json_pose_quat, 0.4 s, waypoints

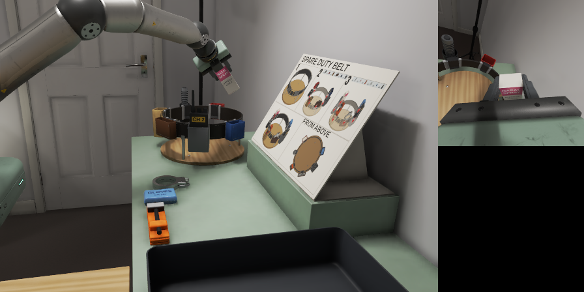R 751 347 276, 52 64 -56, 81 -16 57, 42. Camera 448 -888 434, 22 92 -32, 97 -23 2
{"arm": {"position": [0.751, 0.347, 0.276], "rotation": [0.030, -0.603, -0.647, -0.466], "gripper": 0.042}}

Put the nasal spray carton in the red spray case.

{"arm": {"position": [0.754, 0.377, 0.278], "rotation": [0.118, -0.672, -0.567, -0.462], "gripper": 0.033}}
